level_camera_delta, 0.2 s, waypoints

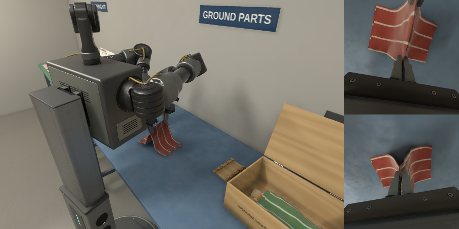R -52 673 1097, -6 99 -11, 78 -3 -62, 4. L -129 673 998, 17 97 19, 79 -2 -62, 4. Base. Camera 803, -1 49 87, 100 1 0

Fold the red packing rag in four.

R504472499499500499496 L504472500499500500496 B500500500
